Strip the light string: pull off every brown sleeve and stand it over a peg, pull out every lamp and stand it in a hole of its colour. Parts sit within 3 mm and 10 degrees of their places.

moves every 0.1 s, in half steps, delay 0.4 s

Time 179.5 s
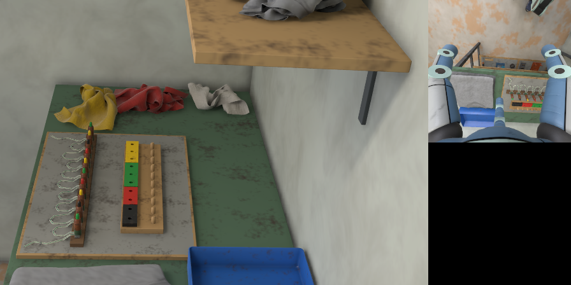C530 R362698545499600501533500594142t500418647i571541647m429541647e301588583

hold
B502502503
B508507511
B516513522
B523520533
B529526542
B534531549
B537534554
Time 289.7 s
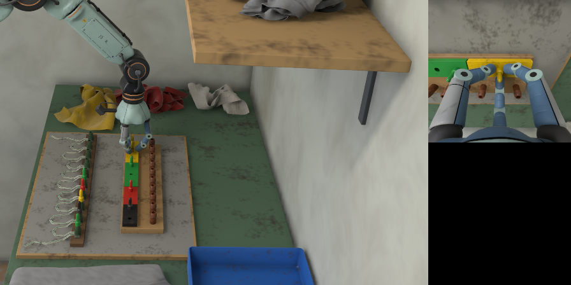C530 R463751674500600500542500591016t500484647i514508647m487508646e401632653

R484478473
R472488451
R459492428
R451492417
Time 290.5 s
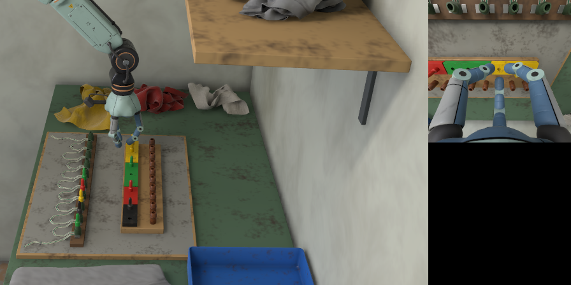C530 R456740662500600500542500591020t500482647i516509647m484509646e395619646

R454492424
R462498437
R473504455
R486508473
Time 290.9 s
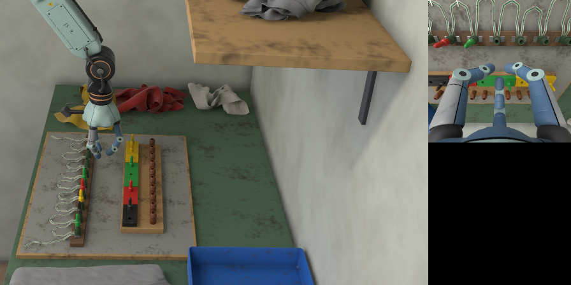C530 R445738643500600500542499591020t500482647i516509647m484509646e389611637

R495504491
hold
R500500500
hold
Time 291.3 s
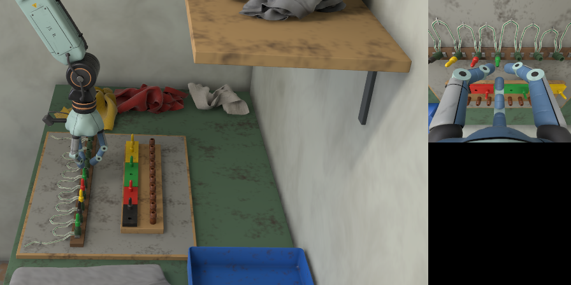C530 R437738631500600500542499591020t500482647i516509647m484509646e385606630

hold
R500512500
R500524502
R500536502
R500540500t500506499i495497499m504498500
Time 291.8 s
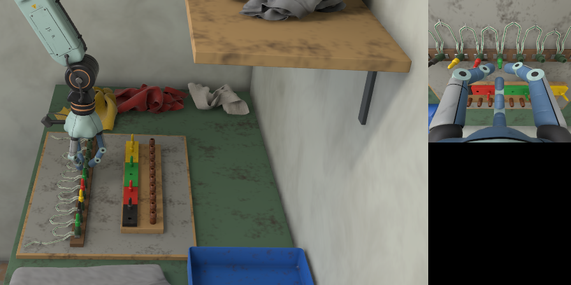C530 R437739631500600500542500591020t500482647i516509647m484509646e385606630

R500534500
R500522500t500506500i495497500m504498500
R500512500t500505500i496498500m505498500
Rt500499500i500501500m504498500
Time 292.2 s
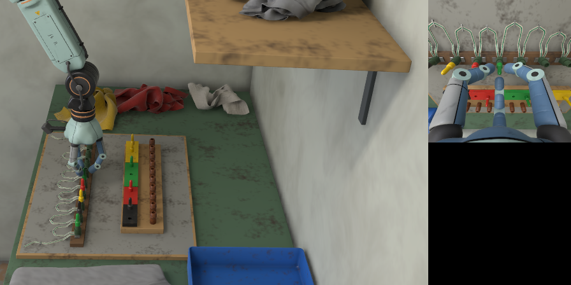C530 R437744631500600500542500591020t500482647i516509647m484509646e388609630

Rm505498500
Rt500506497i493496496m505497496
Rt500515493i483490490m515491490
Rt500518491i479488487m518490486
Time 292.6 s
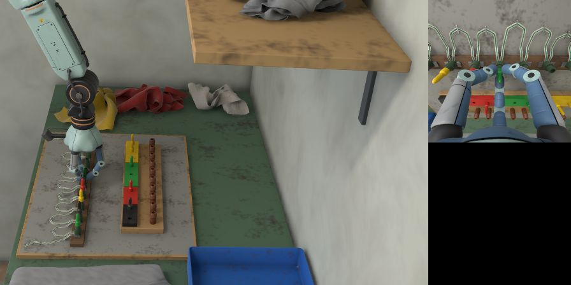C530 R437749631500600500542500591009t500488647i511506647m489507647e391612630

R500496500t500516492i481489488m518490488
R500490500
R500482500t500516491i480487486m518489487
R500470500t500518490i478486484m521488485
R498462500t500517491i479487486m519489487
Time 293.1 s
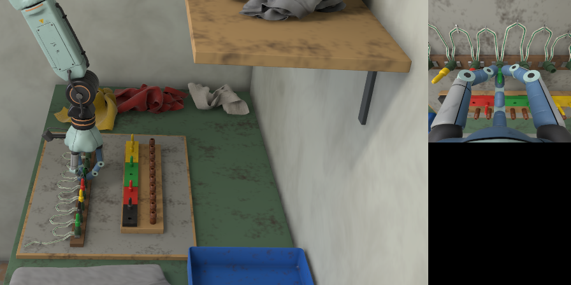C530 R437749631500600500542500591006t500489646i510506646m491505646e391612630

R502464502t500515492i481488487m517490489
R521474509
R545484522
R571502534
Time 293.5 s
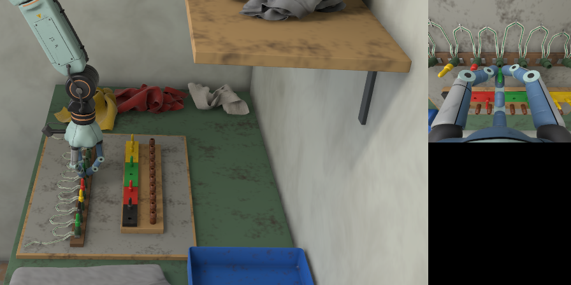C530 R437744631500600500542500591006t500489646i510507646m491505646e389610630

R590514543
R592520543t500516491i480487486m518490488
R583518540t500518490i478485484m520489486
R562518530t500520488i475484481m522487483
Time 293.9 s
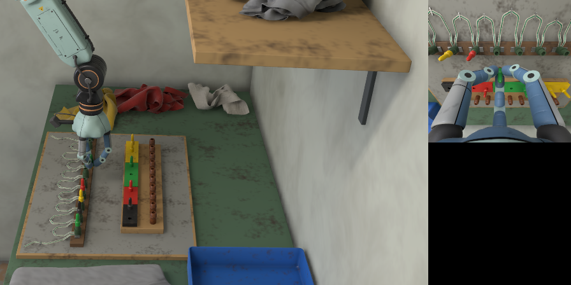C530 R444739634500600500542500591006t500489646i510507646m491505646e387609631

R542518519t500519489i477485483m521488485
R521512509t500516490i479486485m518490487
Rt500515492i481487487m516491490
hold
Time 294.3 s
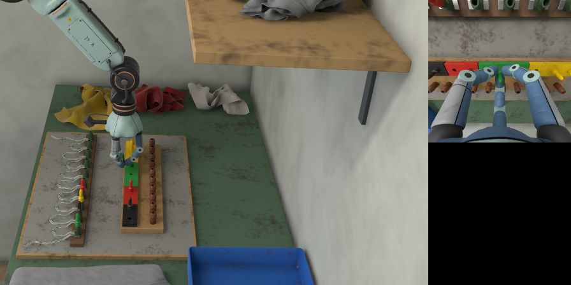C530 R462743643499600500542501591006t500489646i510507646m491506646e398621635

hold
hold
R500510500t500514492i483488488m514493491
R498518500t500512493i485489490m512494493
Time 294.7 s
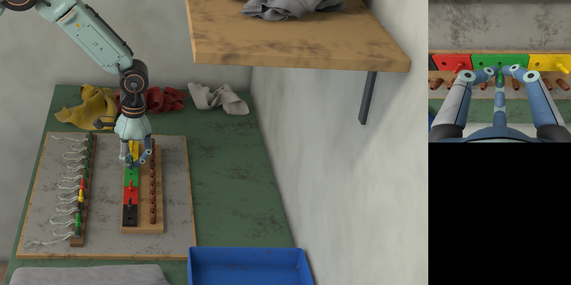C530 R466745645500600500542500591006t500489646i510507646m491506646e401626637

R498522500t500511494i486490491m511495494
R500520500t500510495i487490492m510495495
R500516500i488491492
R500510500t500509495i488491493m509495495
